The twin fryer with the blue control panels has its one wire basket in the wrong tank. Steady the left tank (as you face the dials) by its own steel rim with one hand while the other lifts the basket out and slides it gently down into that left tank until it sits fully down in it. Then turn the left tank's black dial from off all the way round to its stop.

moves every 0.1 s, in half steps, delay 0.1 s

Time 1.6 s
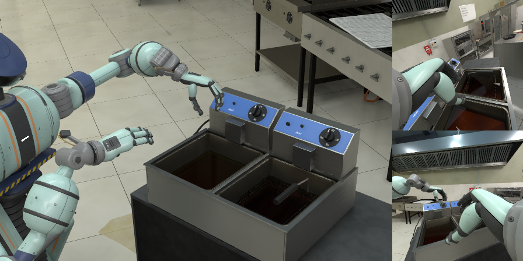C528 R450696598527563573583447515088t515496625i521598625m504598625r488599622e377732509 L507700654526592470405530511040t515481624i521426625m504425625r488425622e424690743

R533584566479490479500 L594552417527524485500
R533586566479490479500 L594548419529522483500
R533584564479490477500 L590552420529518481500
R533584564479490477500 L590552420529516481500
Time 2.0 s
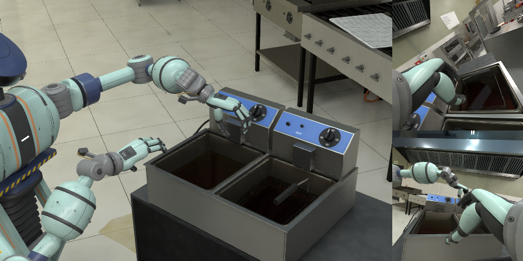C528 R459717613534570563571437532088t515496625i521598625m504598625r488599622e380741520 L529713635533593487414536536040t515481624i521426625m504425625r488425622e445691722

R533586566479488477500e526500531 L592554417531516480500
R533586566477488479500e535472516 L592552417531514478500
R531578559479490481500e541456510 L584548424531512478500
R527568555483492481500e541458514 L579546428531510480500
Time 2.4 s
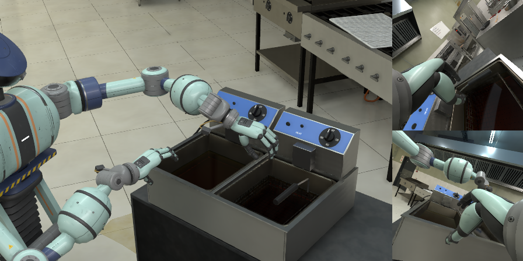C528 R468735626540574555557433548088t515496625i521598625m504598625r488599622e386739525 L549725618545589504424536554040t515481624i521426625m504425625r488425622e457693699

R518558545485494485500e531474519 L563538441527506483500
R512540531490494490500e523484519 L544526458519504487500
R503522520494496494500e517486511 L523510479510502492500
L506500494504500496500
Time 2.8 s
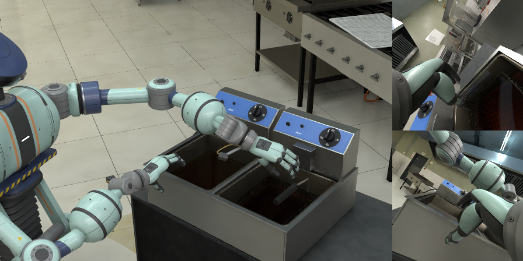C528 R472745632544574551550433555088t515496625i521598625m504598625r488599622e390738529 L560731608553584515429534562040t515481624i521426625m504425625r488425622e461695684

R494500506 L498498502
hold
hold
hold
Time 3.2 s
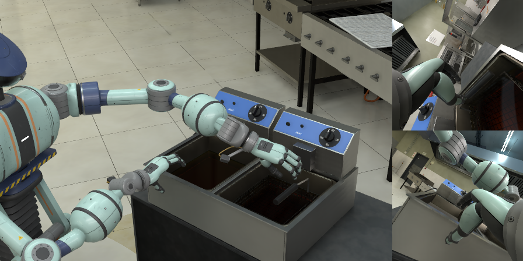C528 R472745633544574550549433556088t515496625i521598625m504598625r488599622e390738530 L561731608554583516430534562040t515481624i521426625m504425625r488425622e462695681

L494498502
R490498506 L492496502
hold
hold
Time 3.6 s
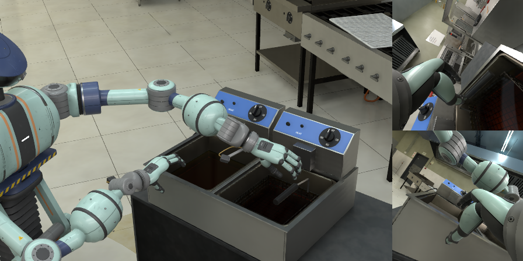C528 R471745633544574550549433556088t515496625i521598625m504598625r488599622e390739530 L561731608554583515430534562040t515481624i521426625m504425625r488425622e462695681

hold
hold
R498512506 L498516502
R500524508 L502534502
R502534510 L508550502
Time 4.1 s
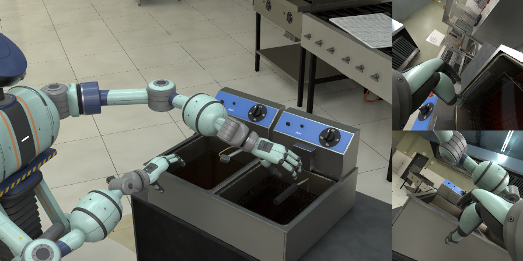C528 R472747634544574550549433556088t515496625i521598625m504598625r488599622e390740531 L561733608554583516430534562040t515481624i521426625m504425625r488425622e462697680

R504538510 L512554503
R505542512 L516554505
R503540512t500501500i500498500m500498500r500498500 L516546507t500499500i500502500m500502500r500502500
R502532510t500505500i500495500m500495500r500495500 L514536509t500496500i500505500m500505500r500505500
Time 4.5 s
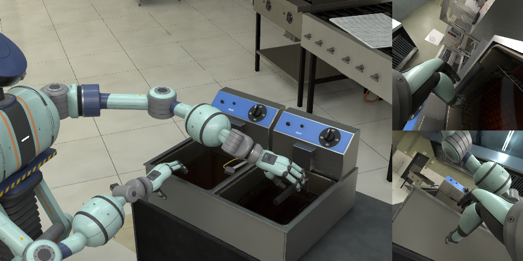C528 R473754635544574550549433556088t515496625i521598625m504598625r488599622e389742533 L565743608554583516429534562040t515481624i521426625m504425625r488425622e462701677

R500524508t500508500i500491500m500492500r500492500 L508528510498500500500t500492500i500509500m500508500r500509500
R496512506t500510500i500490500m500490500r500490500 Lt500490500i500511500m500510500r500510500
Rt500511500i500495500m500489500r500489500 L492506504t500490500i500505500m500510500r500510500
R494502502t500502500i500497500m500501500r500499500 Lt500492500i500505500m500505500r500505500
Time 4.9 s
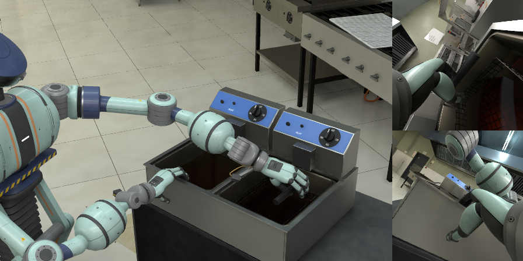C528 R475759636544574550549433556073t515503625i521592625m504590625r488592622e389744535 L569750609553583515429534562025t515474624i521434626m504433625r488433622e462704673

Rt501514500i500490501m500499500r500497500 Lt500497500i500505500m500505500r500505500
Rt502529497i500481500m500495499r500495500 Lt500497500m500505500r500505500
Rt503541491i499474498m500489498r500493500 Lt500497500i500506500m500505500r500505500
Rt502529492i499476498 Lt500496500i500506500m500505500r500506500
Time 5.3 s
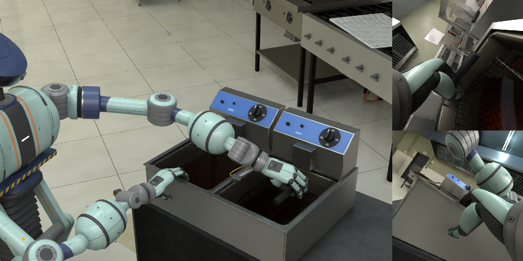C528 R475759637544574551549433556046t516525624i521587626m504586625r487589622e389744536 L569750609554583515429534562010t515467624i521441626m504442625r488442622e462704673

Rt498479502i500496500m500498501r500494500 Lt500496500i500506500m500505500r500505500
Rt497466505i501498500 Lt499496500i500506500m500505500r500505500
Rt498465504r500495500 Lt499496500m500504500
Rt499487500i500494499m500498500 Lt500496500
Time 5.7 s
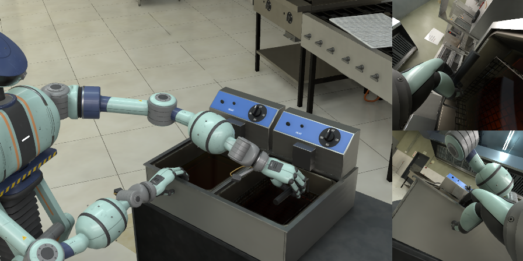C528 R475759637544574550549433556054t515516624i521587625m504584626r487586622e390743536 L569750609554583515429534562000t515462624i521447626m504448626r488448622e462704673

Rt500499500i500493500r501493499 Lt500498500i500503499r500501500
Ri500492500r501492499 Lt502484494i499512495m500504497r500504500
Ri500491500 Lt504469484i498521490m501509495
Rm500497499r500492500 Lt506459474i497526486m501512493
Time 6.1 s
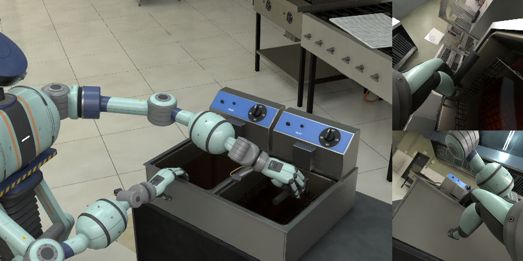C528 R475759637544574550549433556060t515510624i521586625m504583626r487586621e390743536 L569750610553583515429534562000t515461624i521450626m504450625r487450622e462704673

Ri500490500r500491500 Lt506462476
Lt507465478i497526486m500509495r500502499
Ri500490500r501491499 Lt507467479i497527485r502507496
Ri500490500 L486492499
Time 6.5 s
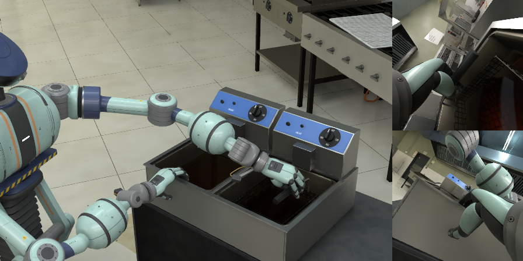C528 R475759637544574550549433556058t515511624i521585625m504582625r487584622e390743536 L569750610553583515429534562000t515455622i521450625m505453623r487452622e462704673

Ri500489500r501491499 L484492497t505466479r501505497
L484492499r500501499
Ri500489500
hold
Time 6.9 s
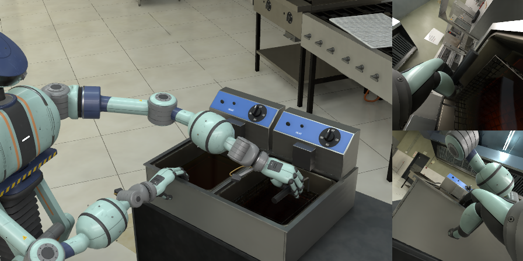C528 R475759637544574551549433556057t515511624i521584625m504582625r488584622e390743536 L569750609553583515429534562000t516456622i521450625m507453623r488455620e462704674

Ri500488500m500499500r500491499
Ri500488499 L486494501
L478482509i496528485
Ri500488499r501491499 L469470518
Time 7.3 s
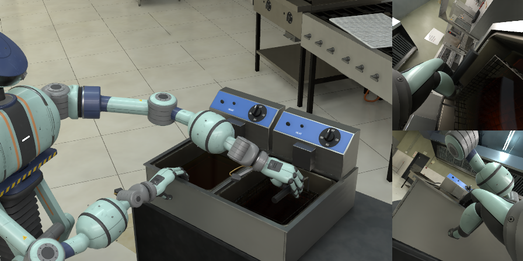C528 R475759637544574551549433556057t515511624i521584625m504582625r487583622e390743536 L568749609553583515429534562000t516456622i521450625m507453623r488455620e462703675

Ri500488499 L461458526
Ri500488499r501491499 L459452528t505464478
L461440530r499500500
Ri500488499m500500499 L465434526
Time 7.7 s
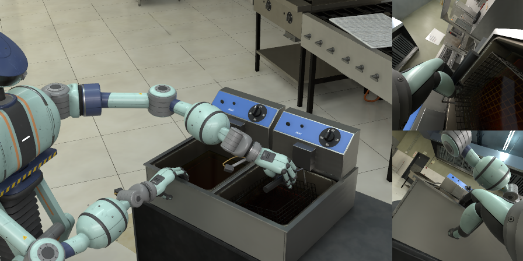C528 R476759637544574550549433556056t515511624i521583625m504582625r488583621e390743536 L562741615554583515430535562000t516456622i522451625m507453623r489455620e460699687

L477414517
L486398509r501503499
Ri500488499 L492388502
Rm500500501 L492388502
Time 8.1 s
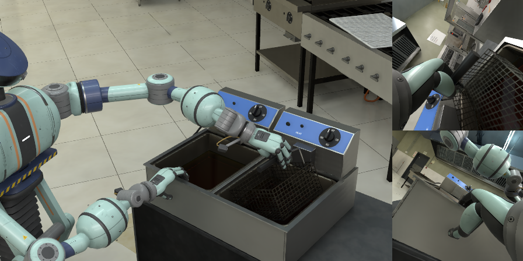C528 R476759637544574550549433556056t515511624i521583625m504582625r488583621e390743536 L560723619554583515429535562000t516456622i522451625m507453623r488456620e460690692

Rr500491499 L492394502
L494402502
L494422500
L492444500
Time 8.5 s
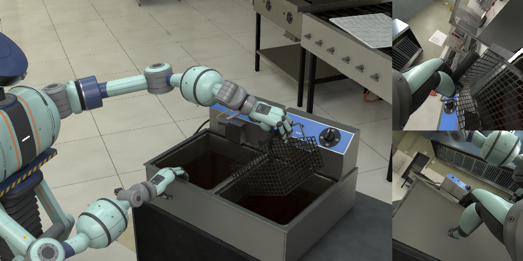C528 R476759637544574550549433556056t515511624i521583625m504582626r487583621e390743536 L560702620554583515429534562000t516456622i522451625m507453623r489457619e459681690

R488506493500500500500 L492472498
Ri499488500 L492488498t505465479
hold
hold
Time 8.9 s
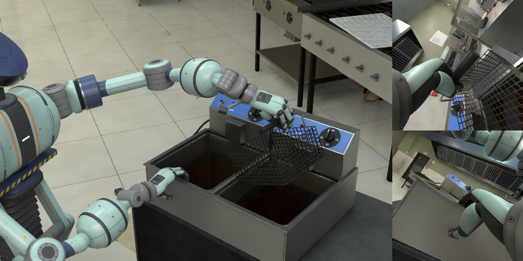C528 R476759637544574551549433556057t515511624i521583625m504582626r487583621e390743536 L560698620553583515429534562000t516456622i522451625m507453623r489457619e459680689

Ri500487499
Rr501492499
L490496498
Ri500487499
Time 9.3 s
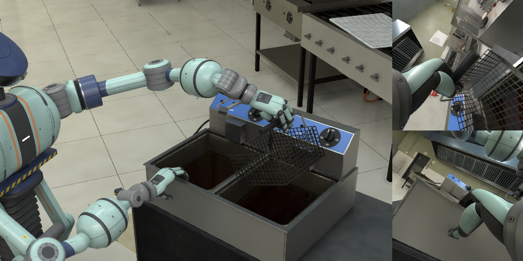C528 R475759637544574551549433556057t515511624i521583626m504582626r487583621e390743535 L560698620554583515429534562000t516456622i522451625m507453623r489457619e459680689

hold
hold
Ri500486499
hold
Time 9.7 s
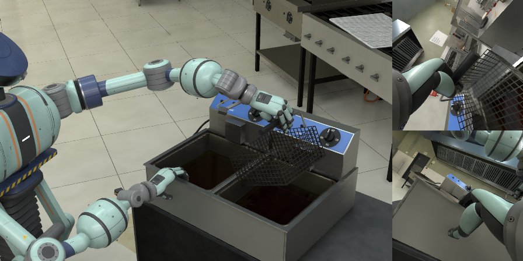C528 R476759637544574551549433556057t515511624i521583626m504582626r487583621e390743535 L560698620554583515429534562000t516456622i522451625m507453623r489457619e459680690

hold
Ri500486498
hold
hold
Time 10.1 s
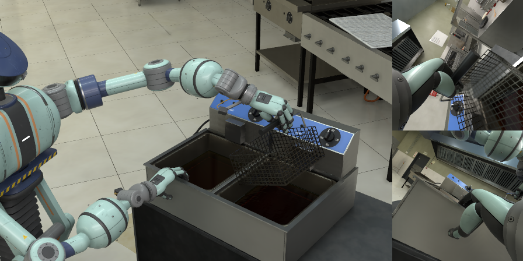C528 R476759637544574551549433556056t515511624i521582625m504582626r487583621e390743535 L560698620554583515429534562000t516456622i522451625m507453623r489457619e459680690

hold
hold
hold
Lr500501499
